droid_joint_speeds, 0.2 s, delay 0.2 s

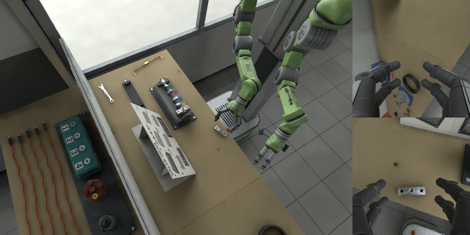R joints -59 -4 52 52 3 -87 156, 448 232 99, 54 19 -82, 33 -95 0, 89, tips 18 -53 147, 18 53 147, -18 53 147, -18 -53 147. L joints 44 -36 76 74 38 -88 -5, 468 502 199, 59 30 -75, -75 -11 -65, 40, tips 18 28 147, 18 -28 147, -18 -27 147, -18 28 146. Torso joints 754. Base. Camera 961 501 1119, -25 -38 -89, -86 50 3

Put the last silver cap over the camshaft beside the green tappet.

[0.01, 0.05, -0.09, -0.06, -0.04, 0.12, -0.04, 0.28, 0.000, 0.000, 0.000, 0.000, 0.005, 0.001, 0.000, 0.000, 0.000, 0.000, -0.007, 0.002, -0.01, 0.01, 0.00, -0.01, -0.01, 0.00, 0.00, 0.69, 0.000, 0.000, 0.000, 0.000, 0.000, 0.000, 0.000, 0.000, 0.000, 0.000, 0.000, 0.000, 0.000, 0.000, 0.000, 0.00]
